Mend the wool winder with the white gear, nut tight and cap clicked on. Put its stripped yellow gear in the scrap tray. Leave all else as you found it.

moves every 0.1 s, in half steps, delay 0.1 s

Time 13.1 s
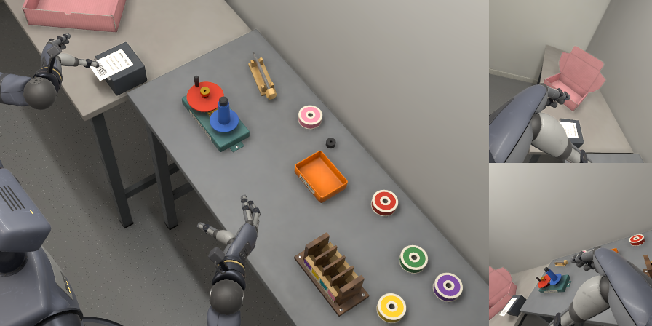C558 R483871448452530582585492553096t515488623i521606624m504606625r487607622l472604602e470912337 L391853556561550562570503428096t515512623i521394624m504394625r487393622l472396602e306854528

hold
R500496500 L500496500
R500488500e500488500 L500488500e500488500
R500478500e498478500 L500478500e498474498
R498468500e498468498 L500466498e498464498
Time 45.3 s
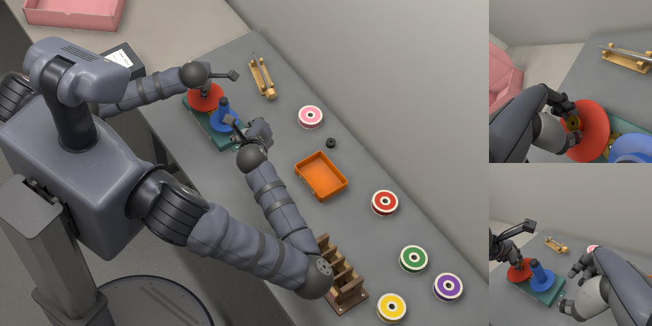C558 R493890519453575547571500571021t515522624i515572625m506544574r490540566l479539560e530862404 L467917575500600500500500400020t515472624i525437625m506436626r490458556l478458551e388884533

Lt500501500i500499500m500499500
L500500500500502500500t500502500i501497500m500498500
L500502500500508500500t500502500i501496500m500496500e490496510
L498504498500534500500t500503500i500495500m500495500r500500501l500500501
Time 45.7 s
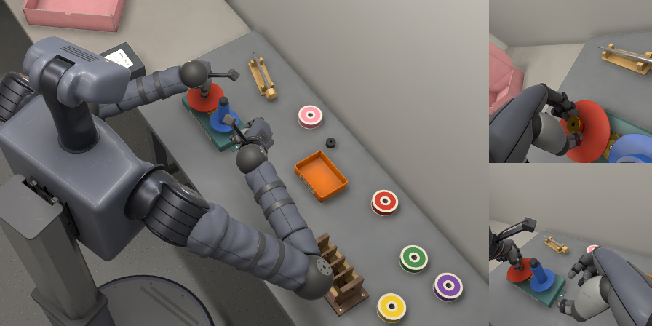C558 R493890519453574547571500571021t515522624i515572625m506544574r490540566l479539560e530862404 L467917575500600500498500400025t515475625i525435626m506435626r490458556l478458551e388884534

L498504500500564500500t500505500i499495500m500494500r500502503l500501501
L498504500498586502500t500503500r500502506l501502505
L498500498498600500500m500498500l500501503
L498500498498606498500l500501505e427454553
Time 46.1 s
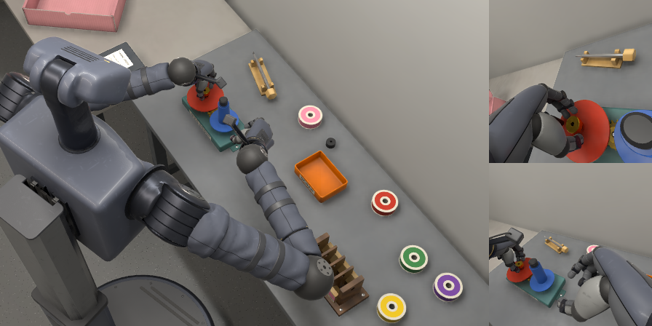C558 R493890519453574547571500571021t515522624i515572625m506544574r490540566l479539560e530862404 L467917575499600500458500409034t514478625i524429626m506429626r490460559l478460553e377882539

L500500498500606498500t501499500r500500502l500501504
L500500500500598498500r500500502l501501504
L500500500498592500500t500497500i500503500m500503500r500500503
L500500502498588500500t500494500i500506500m500506500
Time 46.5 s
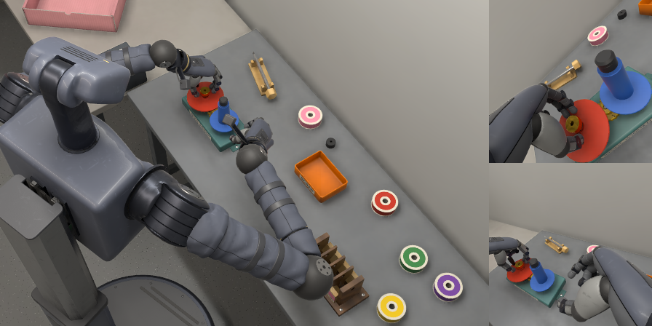C558 R493890519453574547571500571021t515522624i515572625m506544574r490540566l479539560e530862404 L467917575499600501404500473034t515478625i524429626m506428626r490460564l479461559e366869552

L500500502498588498500t500494500i500506500m500506500
L500500500498586498500t500495500i500506500m500506500
L500498500500580500500t500495500i500501500m500506500
L500498498500564500500t500498499i499503499m500502499
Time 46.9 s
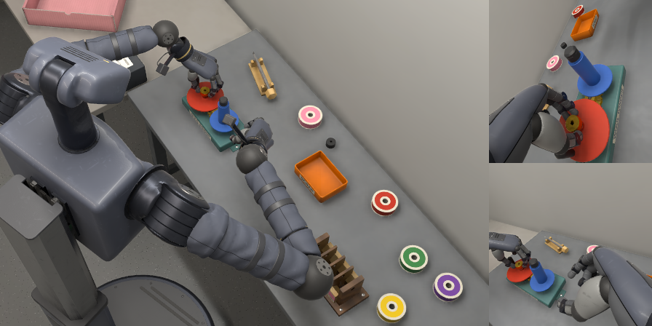C558 R493890519453575547571500571021t515522624i515572625m506544574r490540566l479539560e530862404 L466917575500600500405500530023t515473625i524434626m506435626r490460565l479461560e372864555

L500500498500534500500t500492497i499506498m500504497r500500499l500500499
L500500498500498500500t501486496i499508498m500505497r500500497l500500497
L498498498500460500500i499507498l501500497
L498498498500434500500t501487497r500500497
